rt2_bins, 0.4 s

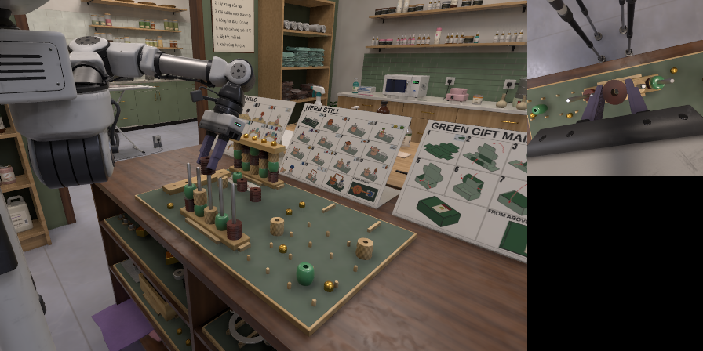R 516 39 197, -49 0 -87, -1 100 0, 34. Base. Camera 137 -560 431, 64 68 -36, 73 -69 1

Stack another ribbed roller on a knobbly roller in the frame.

0 128 128 82 128 128 128 204 128 128 128
